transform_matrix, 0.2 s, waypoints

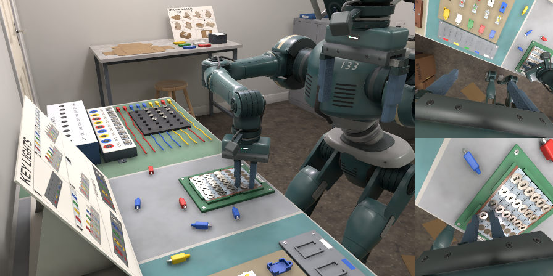R 463 53 27, 0 -1 -100, 68 -73 1, 24. L 456 323 307, 0 0 -100, 0 -100 0, 110. Base. Camera 950 663 501, -48 -77 -41, -84 54 -3
right matrix: 0.731 0.683 0.005 0.463 0.683 -0.731 -0.012 0.053 -0.005 0.012 -1.000 0.027; gripper: 0.024
left matrix: 1.000 0.000 0.000 0.456 0.000 -1.000 0.000 0.323 0.000 0.000 -1.000 0.307; gripper: 0.110
base: 0.000 0.000 0.000

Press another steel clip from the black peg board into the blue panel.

right matrix: 0.721 0.693 0.005 0.463 0.693 -0.721 -0.012 0.053 -0.005 0.012 -1.000 0.027; gripper: 0.001
base: 0.001 0.000 0.000
